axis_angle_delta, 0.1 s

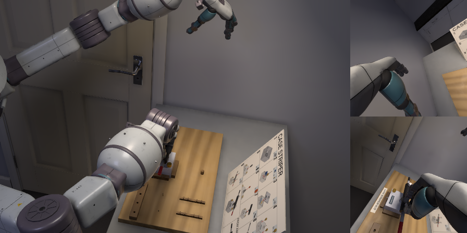R 751 -69 164, 1 3 -100, 49 87 3, 5, tips 21 44 153, 34 69 154, 9 70 154. L 939 195 477, -16 34 -93, -99 -4 16, 119, tips 21 14 152, 30 -130 154, 6 -130 154. Base. Camera 548 -1090 1157, 17 76 -63, 98 -17 6

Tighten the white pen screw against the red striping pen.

right position: -0.1 0.0 -0.1; rotation: 0.00 -0.03 -1.00 17.0; gripper: 0.0; thumb: 0.1 0.8 -0.2; index: -0.1 -0.4 -0.2; middle: 0.0 -0.4 -0.1
left position: 0.0 0.0 0.0; thumb: 0.0 0.0 0.0
base: 0.0 0.0 0.0
